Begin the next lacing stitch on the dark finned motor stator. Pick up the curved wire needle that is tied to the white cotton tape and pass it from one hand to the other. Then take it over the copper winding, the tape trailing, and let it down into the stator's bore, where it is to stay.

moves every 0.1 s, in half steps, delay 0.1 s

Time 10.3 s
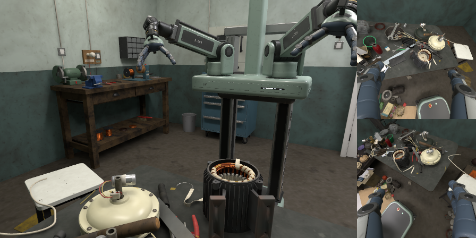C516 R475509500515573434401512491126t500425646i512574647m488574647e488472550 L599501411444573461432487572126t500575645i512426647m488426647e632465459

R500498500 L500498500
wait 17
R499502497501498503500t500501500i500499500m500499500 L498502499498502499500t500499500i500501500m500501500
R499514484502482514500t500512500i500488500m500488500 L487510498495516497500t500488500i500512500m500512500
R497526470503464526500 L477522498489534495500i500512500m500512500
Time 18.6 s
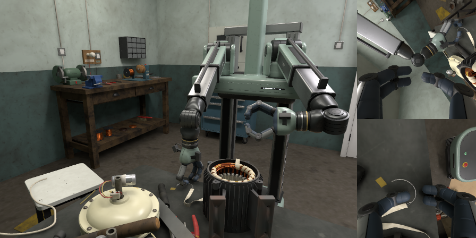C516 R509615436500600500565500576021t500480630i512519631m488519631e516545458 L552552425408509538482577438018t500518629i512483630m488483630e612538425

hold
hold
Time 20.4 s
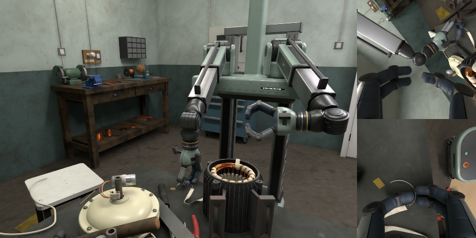C516 R509617436500600500565500576000t500488628i512505629m488505629e516546458 L552552425408509538482577438018t500518629i512483630m488483630e612538425

hold
Rt500501500i500499500m500499500
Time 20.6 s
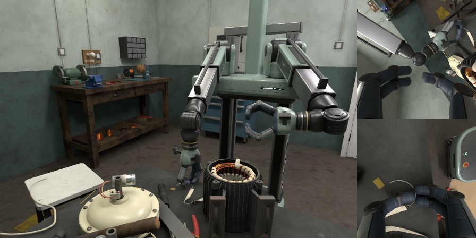C516 R509617436500600500565500576000t500489628i512505629m488505629e516546458 L552552425408509538482577438018t500518629i512483630m488483630e612538425

Rt500501500i500499500m500499500
hold
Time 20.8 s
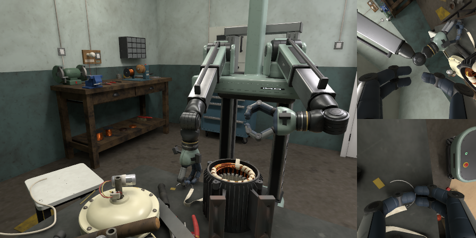C516 R509617436500600500565500576000t500490628i512504629m488504629e516546458 L552552425408509538482577438018t500518629i512483630m488483630e612538425

Rt500501500i500499500m500499500
hold
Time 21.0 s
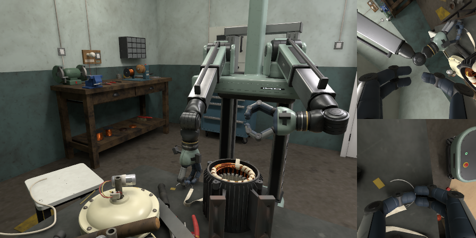C516 R509617436500600500565500576000t500490628i512504629m488504629e516546458 L552552425408509538482577438018t500518629i512483630m488483630e612538425

R499494502
R499486502m500499500
R500478500t500502500
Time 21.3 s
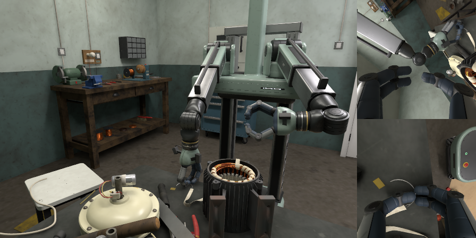C516 R509617436500600500565500576000t500490628i512504629m488504629e516546458 L552552425408509538482577438018t500518629i512483630m488483630e612538425

R500474500i500498500
R500470500m500498500
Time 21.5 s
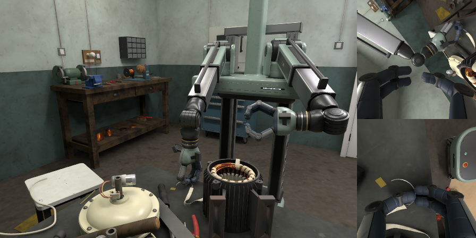C516 R508615436500600500565500576000t500490628i512504629m488504629e516545459 L552552425408509538482577438018t500518629i512483630m488483630e612538425

R500468500t500502499
R500474500
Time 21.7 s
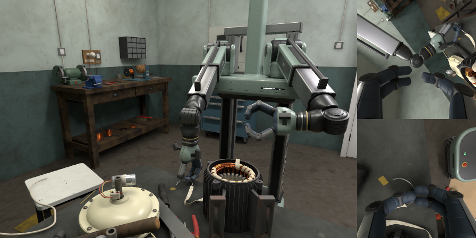C516 R509613436500600500565500576000t500490629i512504630m488504629e516543459 L552552425408509538482577438018t500518629i512483630m488483630e612538425

Rt500503498i500498499m500498499
hold
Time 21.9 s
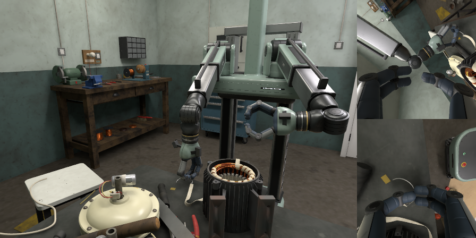C516 R509610436500600500565500576000t500490629i512504630m488504630e516541459 L552552425408509538482577438018t500518629i512483630m488483630e612538425

hold
R499498502
hold
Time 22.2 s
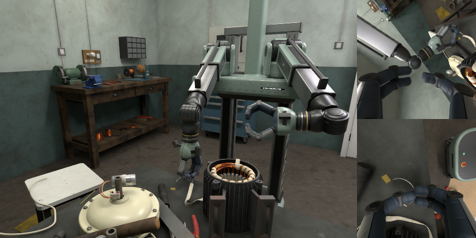C516 R509610436500600500565500576000t500490629i512504630m488504630e516541459 L552552425408509538482577438018t500518629i512483630m488483630e612538425

R499490502500504500500
R498466499504510495500
R499440497507520490500
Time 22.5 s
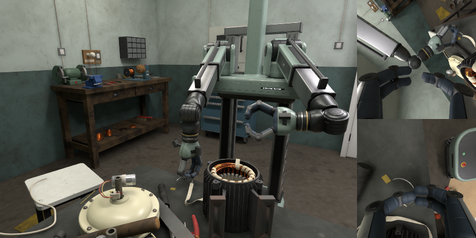C516 R509610436500600500565500576000t500490629i512504630m488504630e516540459 L552552425408509538482577438018t500518629i512483630m488483630e612538425

R502418496510530483500
R505412498510538478500
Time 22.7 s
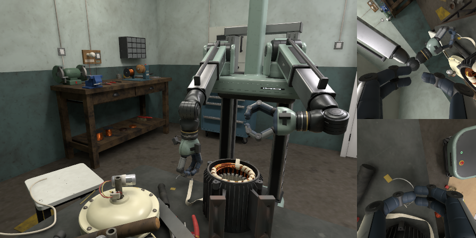C516 R508607436501600501567498574000t500490629i512504630m488504630e515537458 L552552425408509538482577438018t500518629i512483630m488483630e612538425

R514424498507546475500
R521442499507550472500
